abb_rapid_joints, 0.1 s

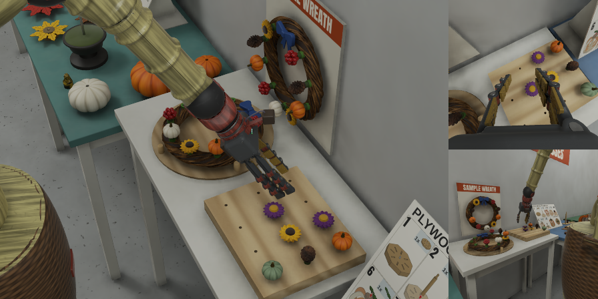R joints -10 10 51 89 81 -13 117, 683 49 94, 56 -13 -82, -22 -98 0, 59. Torso joints 263. Base. Camera 399 -929 1151, 12 71 -69, 98 -19 -3
MoveAbsJ [-9.5,9.6,50.7,88.7,81.1,-12.7,117.5], vmax, fine, tool0;
g_MoveTo 58.6;
Set_torso [262.8];
Set_base [0.0,0.0,0.0];

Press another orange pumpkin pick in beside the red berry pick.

MoveAbsJ [-4.7,12.8,49.1,85.8,80.6,-11.1,115.6], vmax, fine, tool0;
